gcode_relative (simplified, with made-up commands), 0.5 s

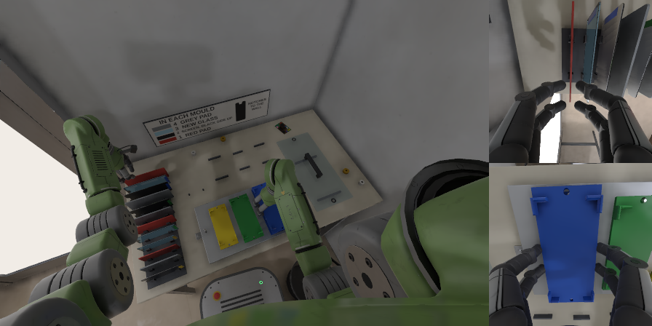R 363 -194 35, 0 -1 -100, -11 99 -1, 80, tips 18 -50 147, 18 46 147, -18 46 146, -18 -49 146. L 597 313 102, 0 -1 -100, -99 -11 0, 14, tips 18 15 146, 18 -15 146, -18 -14 146, -18 14 146. Base. Head -15 58. Camera 100 -17 816, 51 -14 -85, -26 -97 0

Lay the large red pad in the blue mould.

T1 G91 G1 X0.4 Y2.0 Z-8.4 A0.0 B0.0 C-0.5 S64.9
T2 G91 G1 X1.1 Y-1.0 Z-23.8 A0.4 B-0.6 C-0.5 S0.0
T2 M100 (thumb) 0.0 -9.1 -3.2
T2 M100 (index) 0.0 12.4 -5.1
T2 M100 (middle) 0.0 12.5 -5.1
T2 M100 (ring) 0.0 -12.5 -5.1
